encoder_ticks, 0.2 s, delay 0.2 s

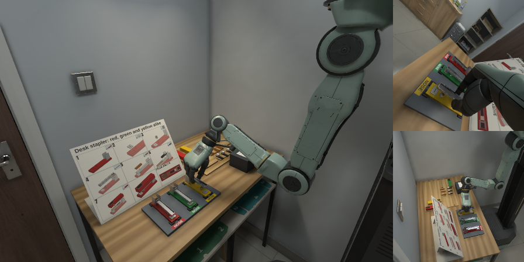R joints -4 1 115 37 -98 -74, 479 152 843, 17 0 -99, 7 100 2, 4, tips 19 39 148, 22 70 150, 8 54 76, -13 52 67. Torso joints 647. Base. Camera -30 630 1383, 66 -63 -41, -70 -71 -2
2000,2065,3351,2463,932,1208,4,19,39,148,22,70,150,8,54,76,-13,52,67,647,0,0,2048

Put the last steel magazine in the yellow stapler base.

2000,2056,3329,2461,957,1189,0,20,51,145,23,58,146,8,53,77,-13,51,68,647,0,0,2048
